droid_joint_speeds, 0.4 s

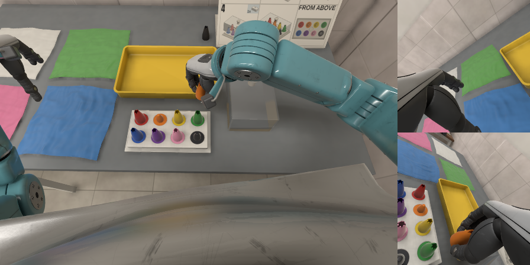R joints 50 31 -59 128 32 -89 44, 414 -59 136, 0 0 -100, 87 49 0, 23, tips 15 26 124, 21 64 125, 4 64 125. L joints 29 19 6 122 14 -110 12, 481 330 183, 0 0 -100, -98 -19 0, 96, tips 15 12 123, 21 -106 124, 4 -106 125. Torso joints 334. Base. Head -9 66. Camera 118 -9 546, 40 -6 -91, -15 -99 0

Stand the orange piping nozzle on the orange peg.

[0.10, -0.63, -0.25, -0.44, -0.23, -0.05, 0.02, 0.92, 0.000, 0.000, 0.000, 0.000, 0.000, 0.000, 0.000, 0.000, 0.000, 0.00, 0.00, 0.00, 0.00, 0.00, 0.00, 0.00, 0.00, 0.000, 0.000, 0.000, 0.000, 0.000, 0.000, 0.000, 0.000, 0.000, 0.000, 0.000, 0.000, 0.000, 0.00, 0.00]
